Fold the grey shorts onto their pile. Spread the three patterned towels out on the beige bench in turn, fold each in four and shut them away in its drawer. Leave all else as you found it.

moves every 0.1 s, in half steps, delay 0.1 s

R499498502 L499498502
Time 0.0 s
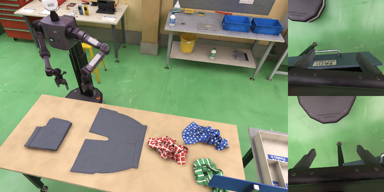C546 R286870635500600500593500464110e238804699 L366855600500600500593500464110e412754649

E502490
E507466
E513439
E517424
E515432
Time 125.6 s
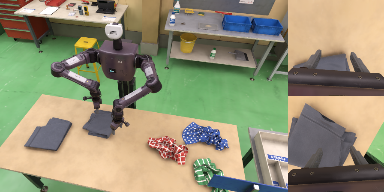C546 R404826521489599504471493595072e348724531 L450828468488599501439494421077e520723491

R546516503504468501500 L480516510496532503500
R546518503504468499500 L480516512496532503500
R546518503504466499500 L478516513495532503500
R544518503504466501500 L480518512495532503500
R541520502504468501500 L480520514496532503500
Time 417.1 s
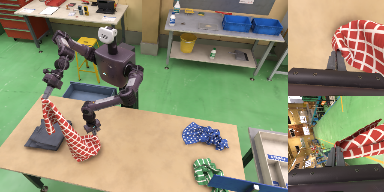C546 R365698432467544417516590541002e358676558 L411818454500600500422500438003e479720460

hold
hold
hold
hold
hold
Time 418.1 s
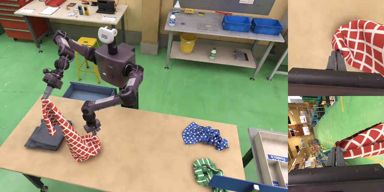C546 R365698432467544417516590541002e358676558 L411818454500600499422500438003e479720460

hold
hold
hold
hold
hold
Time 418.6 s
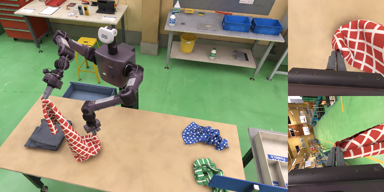C546 R365698432467544417516590541002e358676558 L411818454500600499422500438003e479720460

hold
hold
hold
hold
hold
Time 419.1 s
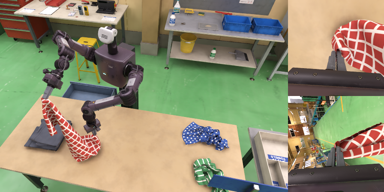C546 R365698432467544417516590541002e358676558 L411818454500600499422500438003e479720460

hold
hold
hold
hold
hold
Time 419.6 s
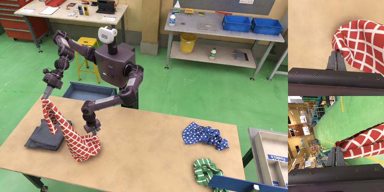C546 R365698432467544417516590541002e358676558 L411818454500600499422500438003e479720460

hold
hold
hold
hold
hold
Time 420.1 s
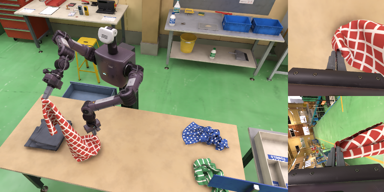C546 R365698432467544417516590541002e358676558 L411818454500600499422500438003e479720460

hold
hold
hold
hold
hold
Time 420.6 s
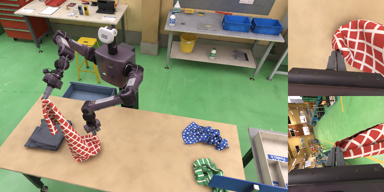C546 R365698432467544417516590541002e358676558 L411818454500600499422500438003e479720460

hold
hold
hold
hold
hold
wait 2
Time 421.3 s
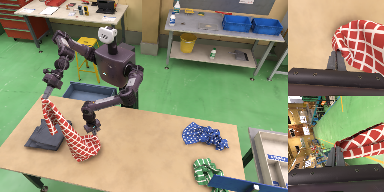C546 R365698432467544417516590541002e358676558 L411818454500600499422500438003e479720460

hold
R493504511500502500500 L503484498497514499500
R487510520500504500500 L506470494492528498500
R485512526502504499500 L506466494492534498500e497468507
R485510528502504499500 L507468496492534498500
R484512527502506499500 L508468495490532499500
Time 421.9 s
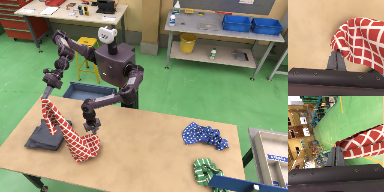C546 R363700435466545418517589542002e356676560 L412813452500600495412498452003e480715461

R484514527502506499500e492502510 L509468492490532499500
R484514524502504499500e491502513 L509466492492532498500
R485512526502504499500 L510466494492532498500
R483512530502504499500 L510468494492534498500
R483512530502504499500 L510468494490534499500
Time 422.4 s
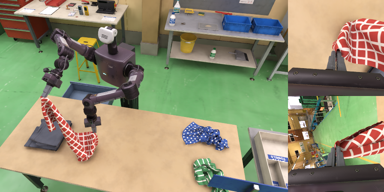C546 R359704442462546420520589542002e353676565 L414805450499599487402496482003e484708462

R480514529502506499500 L512468493490532499500
R483514530502506499500 L512468493492532498500
R483514530502504499500 L512468493492532498500
R481514531502504499500 L512468493490532499500e520478509
R480514532502504499500 L512468493490532499500
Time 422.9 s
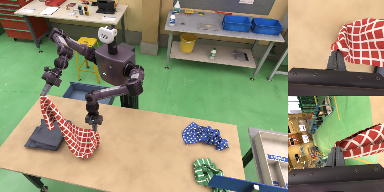C546 R354708449459548422522588542002e349678570 L417796447494598480401497514003e490703464

R482514532502504499500 L514468491492532498500
R482516532502506499500 L514468491492532498500
R481516531e490504518 L515468493490534499500
R482516532502504499500 L515468493490534499500
R482514535502504499500 L515468493492532498500
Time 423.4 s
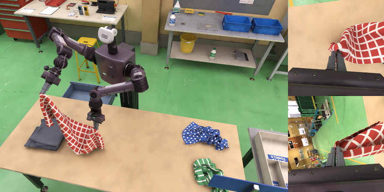C546 R347713458456549425525587543002e344679577 L421787444487595473412501547003e501697467

R479514534502506499500 L515468493492532498500
R479516534 L515468493490532499500
R481518533502502499500 L516468492487530494500e525486513
R482518535503502498500 L518468491485528491500e513482513
R480518536503502498500 L518468491482528490500e513484513
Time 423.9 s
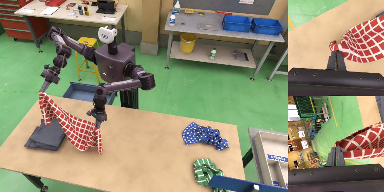C546 R342717466454551427527586543002e340682583 L424779442482593469428509569003e508695470

R478518537503500498500 L520470490479526489500
R478516537503500498500 L520468487479526489500
R480518539503500498500 L523468488481526488500
R481518538505500497500 L523468488481526488500
R480518539 L524468490482528490500
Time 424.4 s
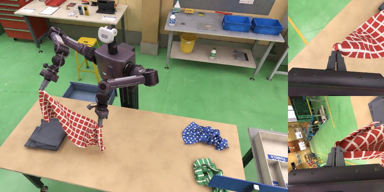C546 R336723476455554429529584546002e335687591 L430770438481588457450529582003e514692474

R480518539503500498500e486522535 L526468488482528490500
R481520541503500498500e489522535 L526468488481526488500
R479520542503500498500 L525468487481526488500
R477520543503500498500 L525468487482526490500
R477520543505500497500 L528468487480528491500e545534507
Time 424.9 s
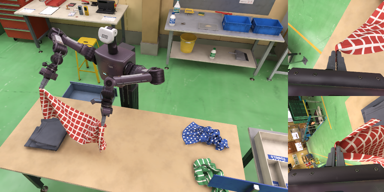C546 R330728486456557431531582548002e331694602 L436762434478582447476548585003e524693478

R477520543 L528468487479528489500e544538506
R477520543503500498500 L529470486481526488500
R477520543503500498500 L529468486481526488500
R477522545503500498500 L530468488481528488500e542550511
R475522546503502498500 L530468488482528490500e540556511
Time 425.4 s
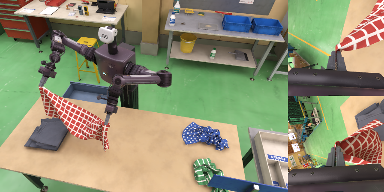C546 R324735497458561432533580551002e328705613 L444753430471574440503564577003e537703481

R477522545503500498500 L530470488482526490500e536554513
R478522547506500499500 L532470487479526489500e533556515
R476522548 L530470488479528489500
R477520543503500498500 L529470489482526490500
R487512527 L519480493489514493500
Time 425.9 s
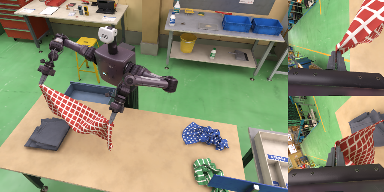C546 R316741510459564435534577554002e328718623 L452745426461566436528575560003e548719486

R496502512
R499500503
hold
L501500502500502500500
L502498503
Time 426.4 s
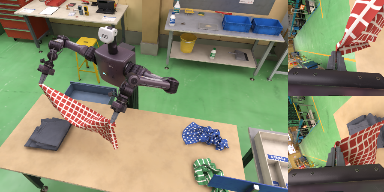C546 R314743513459565435535576555002e328722625 L454743425459564435534576554003e549722487

hold
hold
hold
hold
B496504505
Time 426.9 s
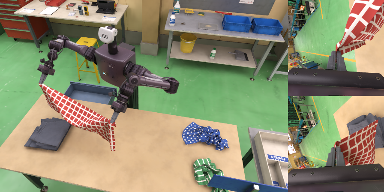C546 R315743513459565435534576555002e328722625 L454743425459564436535576554003e549723487

B488511517
B477521532
B468529545
B460535554
B456538560
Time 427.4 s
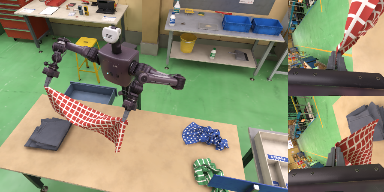C546 R331744505466565432530576558002e336722618 L478743429465565432530576557003e569723500

B455538561
B458536557
B464531549
B473524539
B482516526
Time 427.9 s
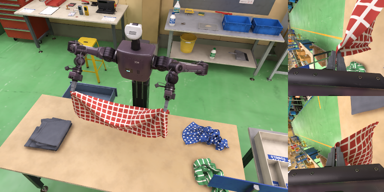C546 R385742491482564426515576563002e362722600 L545743452481564426515577562003e616722543

B492507511
hold
L492498500500498500500
hold
hold
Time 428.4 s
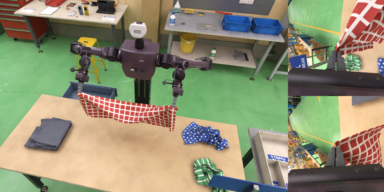C546 R390743489485565425514576563002e364722599 L551743455484565425514576563003e619722546

hold
hold
hold
hold
hold
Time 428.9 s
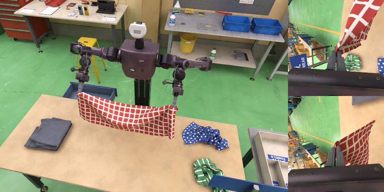C546 R391742490484565425513576563002e364722599 L552743456484564425513577563003e620723547

hold
hold
hold
hold
hold
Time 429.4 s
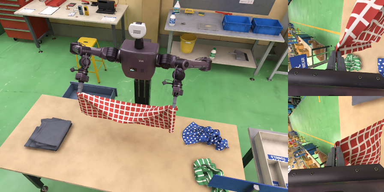C546 R390743490484565425513576563002e364722599 L552743456484564425513577563003e620722547

hold
hold
hold
hold
hold
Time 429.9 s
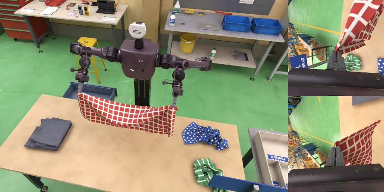C546 R390743489484565425513576563002e364722599 L552743455484564425513577563003e620722547

R490506480 L503508477
R476516454 L504516450
R472522443 L505520438502500500500
R472522443500500500500 L503522438
R474520446 L504520442
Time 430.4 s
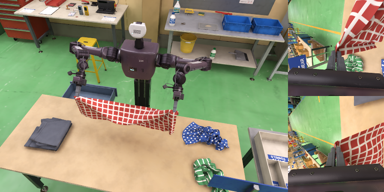C546 R386746481484565426513576564002e364719596 L553746446484565426513576564003e618719544

R473518450500500500500 L507518445
R473516450 L507516445500500500500
R473518448500500500500 L504518442e477470468
R473520446 L504518440
R473520446502500500500 L504518440500498500500
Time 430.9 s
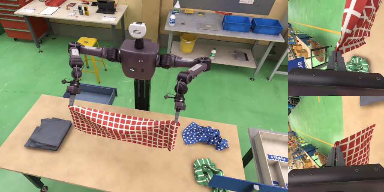C546 R379752465485566426514575564002e365714587 L554752429484566426514575565003e614714536

R474520446 L505520444
R475518448 L505518444500500500500
R473518448 L507518443500500500500
R474516452500500500500 L505516448
R482510473 L506510468
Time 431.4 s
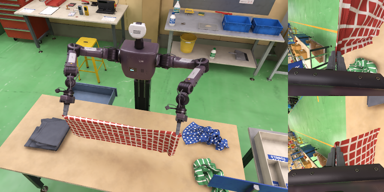C546 R371758449485567427514575565002e368711575 L555758412485567427514575565003e606710526

R493502495 L507502492500498500500
hold
hold
hold
hold
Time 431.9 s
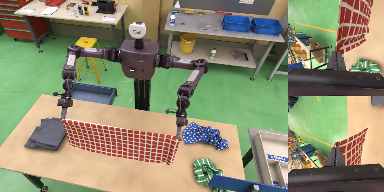C546 R370759445486567427514575565002e369711571 L555759408484567427514575565003e604709524

hold
hold
hold
hold
hold
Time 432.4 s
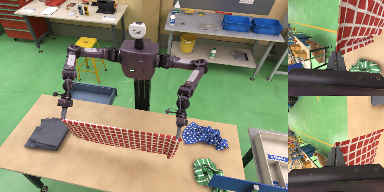C546 R370760445486567427514574565002e369711571 L554760407484567427514574565003e604709524

hold
hold
hold
hold
hold
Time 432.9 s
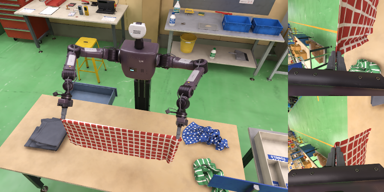C546 R370760445486567427514575565002e369711571 L555760407484567427514574565003e604709524

R495498507
hold
hold
hold
hold
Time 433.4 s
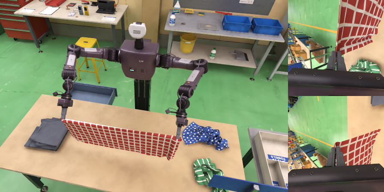C546 R370759445486567427514575565002e369711571 L555760407484567427514574565003e604709524

hold
hold
hold
hold
hold
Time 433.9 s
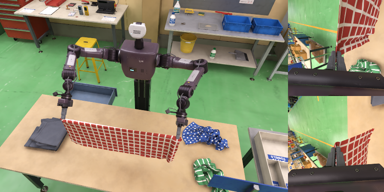C546 R370759445486567427514575565002e369711571 L555760407484567427514574565003e604709524

hold
hold
hold
hold
hold
